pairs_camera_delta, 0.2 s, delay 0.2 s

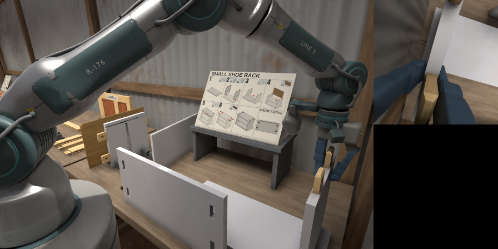R 355 129 569, 2 96 30, -76 -18 62, 18. Base. Camera 1361, -5 -94 -33

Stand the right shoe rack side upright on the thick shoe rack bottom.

position x=+6 y=+4 z=+10 rotation rx=-1.2 ry=-0.2 rz=+0.9 grip=-10 | base forward=+0 left=+0 turn_left=+0.0
